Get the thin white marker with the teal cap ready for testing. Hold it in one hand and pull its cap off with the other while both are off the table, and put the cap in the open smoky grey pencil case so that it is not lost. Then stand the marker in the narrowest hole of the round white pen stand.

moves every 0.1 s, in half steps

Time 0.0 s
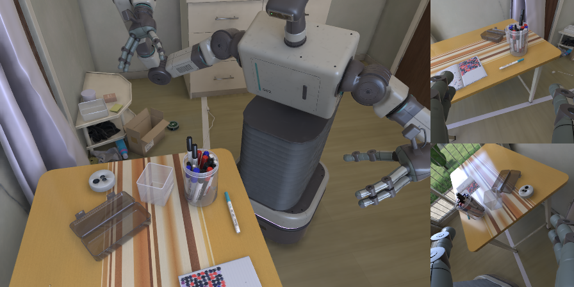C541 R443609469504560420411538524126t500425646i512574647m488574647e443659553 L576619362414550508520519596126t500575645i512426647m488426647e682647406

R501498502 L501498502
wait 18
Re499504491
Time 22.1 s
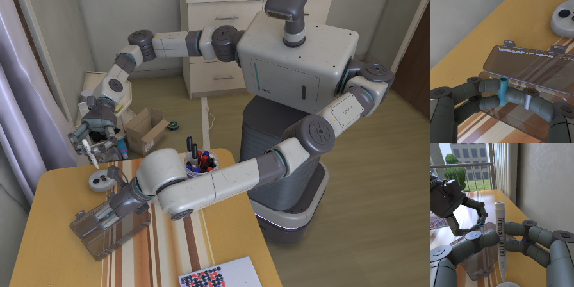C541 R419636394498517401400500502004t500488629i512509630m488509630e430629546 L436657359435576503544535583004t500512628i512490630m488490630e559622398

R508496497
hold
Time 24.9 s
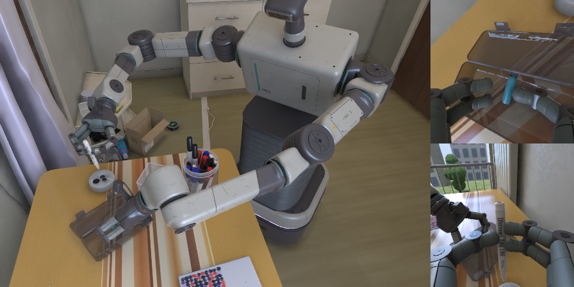C541 R420636393498517401400500502004t500488629i512509630m488509630e430629545 L436669359435576503544535583023t500521630i512481631m488481630e561628397

R503496501 L507488503
R503500501 L507476503
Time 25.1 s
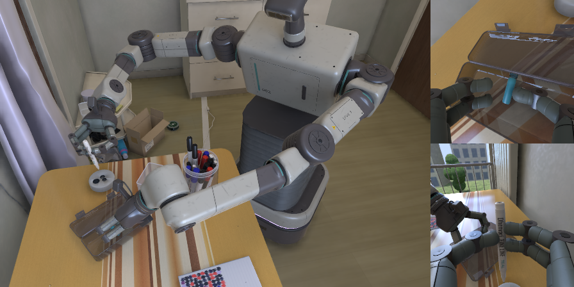C541 R420636393498517401400500502004t500488629i512509630m488509630e430629545 L436668359435576503544535583023t500521630i512481631m488481630e561628397

R504504502 L506462501
R505506504 L507454500
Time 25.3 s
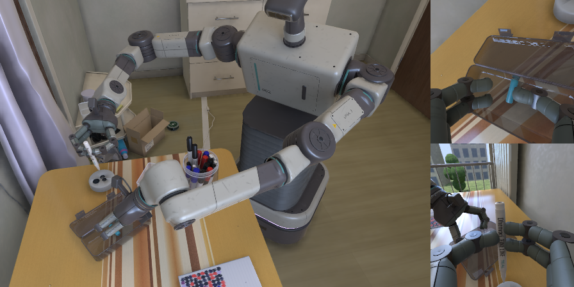C541 R420637393498517401400500502004t500488629i512509630m488509630e430629545 L436664359435576503544535583023t500521630i512481631m488481630e561627397

R505508504 L507438500
R505512504 L507424500
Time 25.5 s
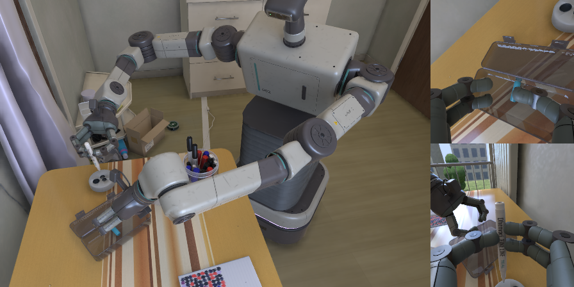C541 R420639394498517401400500502004t500488629i512509630m488509630e430630546 L437657359435576503544535583023t500521630i512481631m488481630e561624397

R505516504 L506418506504498499500
R503518505 L506422508510496501500
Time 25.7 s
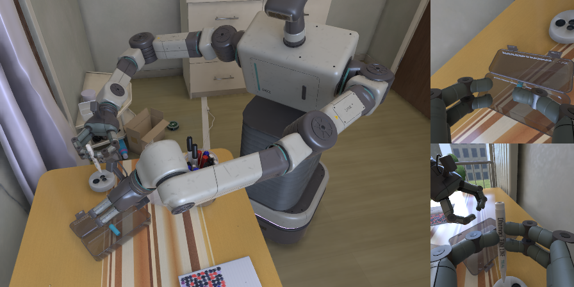C541 R420641394498517401400500502004t500488629i512509630m488509630e431632546 L437649359435576504543533584023t500521630i512481631m488481630e560619397

R503518505 L503434512511494502500
R505516504 L504450514511494502500
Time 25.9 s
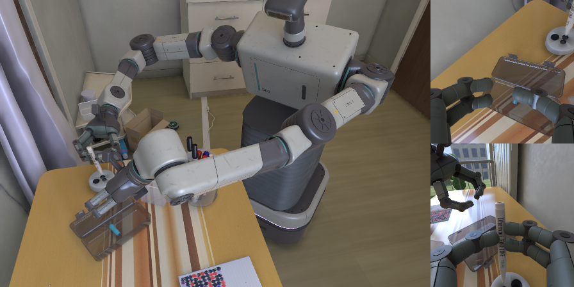C541 R420643395498517401400500502004t500488629i512509630m488509630e431634547 L436643360435576505541530586023t500521630i512481631m488481630e558615399

R505512504 L504466514510496501500
R502506503 L503474515507498503500
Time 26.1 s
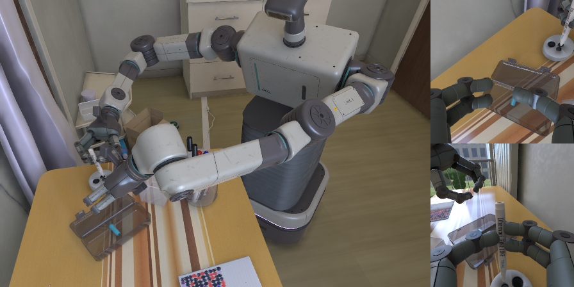C541 R420645395498517401400500502004t500488629i512509630m488509630e431635547 L436640360434575507540527588023t500521630i512481631m488481630e557612400

R502504503 L503486512
hold
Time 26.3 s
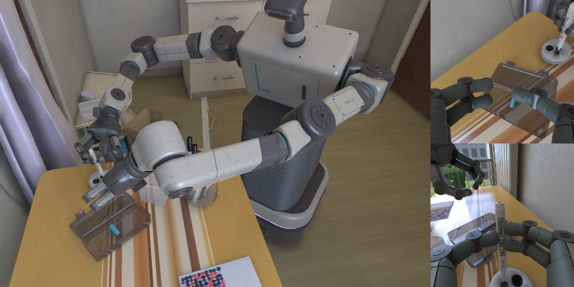C541 R420645395498517401400500502004t500488629i512509630m488509630e432636547 L435639362434575508540526588023t500521630i512481631m488481630e557612400

hold
R503496501 L508496504500500500500
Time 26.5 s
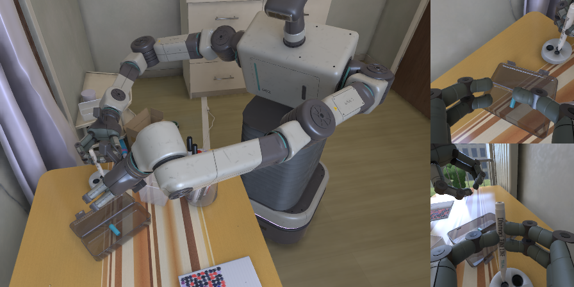C541 R420646395498517401400500502004t500488629i512509630m488509630e432636547 L435639361434575508540526588023t500521630i512481631m488481630e557612400

hold
hold
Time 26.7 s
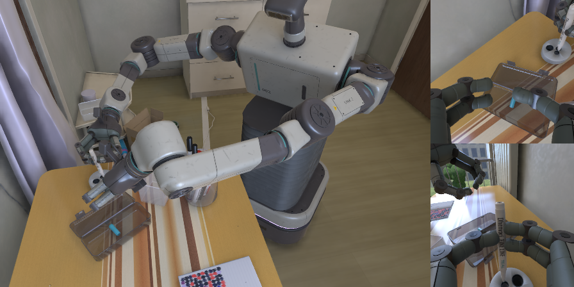C541 R420646395498517401400500502004t500488629i512509630m488509630e432636547 L435639362434575508540526588023t500521630i512481631m488481630e557612400

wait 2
R500502500
R500506500
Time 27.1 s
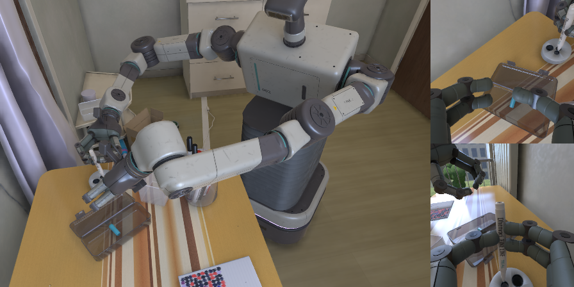C541 R420646395498517401400500502004t500488629i512509630m488509630e432636547 L435639362434575508540526588023t500521630i512481631m488481630e557612400

R501510502
R504510502
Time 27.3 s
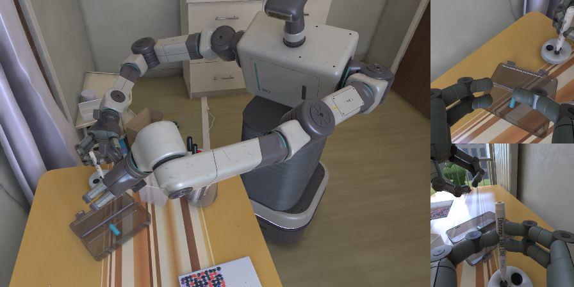C541 R420648395498517401400500502004t500488629i512509630m488509630e432638547 L435639362434575508540526588023t500521630i512481631m488481630e557612400

R504512502
R502512503t500513491i500489494m500489493
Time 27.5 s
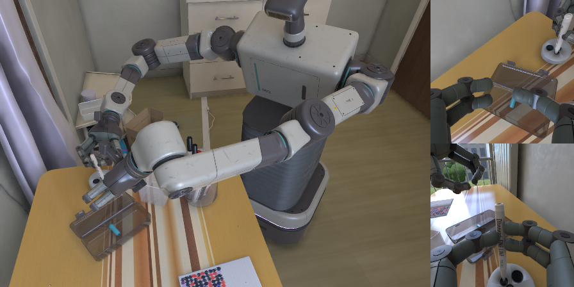C541 R420649395498517401400500502004t500488629i512509630m488509630e433639547 L435639362434575508540526588023t500521630i512481631m488481630e557612400

R502508503
R502506503
